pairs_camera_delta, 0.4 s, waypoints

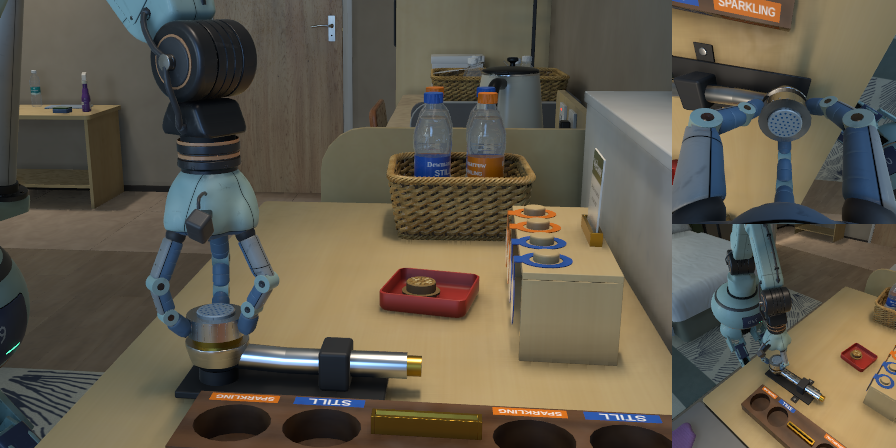R -118 91 857, 1 97 25, -88 -11 47, 51, tips 0 -34 145, 30 18 146, -28 17 146. Base. Camera 1179, -1 -97 -25

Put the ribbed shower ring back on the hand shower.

position x=-1 y=-2 z=-1 rotation rx=-0.3 ry=-24.0 rz=-6.2 grip=+13 thumb thumb_x=+0 thumb_y=-7 thumb_z=+0 index index_x=+6 index_y=+3 index_z=+0 middle middle_x=-8 middle_y=+5 middle_z=+0 | base forward=+0 left=+0 turn_left=+0.0
